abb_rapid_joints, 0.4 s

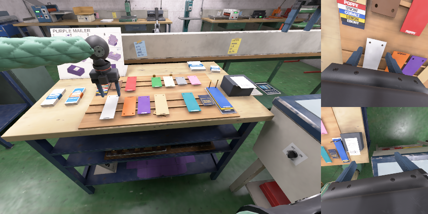R joints 0 113 14 91 113 -102 7, 598 -718 309, 0 0 -100, 0 -100 0, 110. L joints 106 39 -100 113 101 -85 64, 694 91 49, 0 0 -100, -14 -99 0, 66. Torso joints 472. Camera 142 -24 400, 74 -18 -65, -24 -97 0
T_ROB_R: MoveAbsJ [0.5,112.6,14.0,91.4,113.5,-102.5,6.8], vmax, fine, tool0;
T_ROB_R: g_MoveTo 110.0;
T_ROB_L: MoveAbsJ [105.5,39.3,-99.8,112.9,100.6,-85.3,64.0], vmax, fine, tool0;
T_ROB_L: g_MoveTo 66.4;
Set_torso [472.1];

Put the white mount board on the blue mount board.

T_ROB_L: MoveAbsJ [104.6,39.4,-100.2,113.2,99.5,-84.7,64.3], vmax, fine, tool0;
